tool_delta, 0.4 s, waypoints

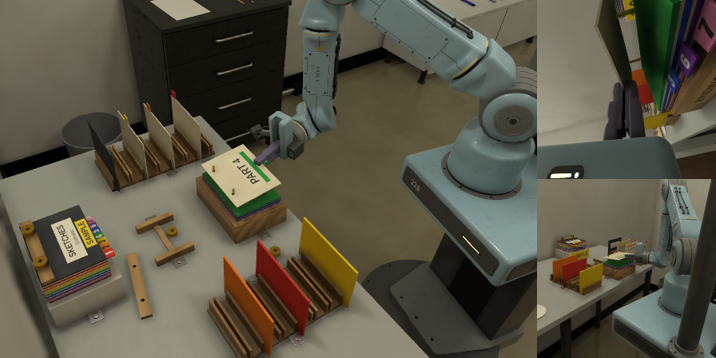R 12 640 754, -66 13 -74, 11 99 7, 1. Base. Camera 1507, 3 67 74, 100 -5 0

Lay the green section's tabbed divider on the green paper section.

R501522503500500500499 B500500500
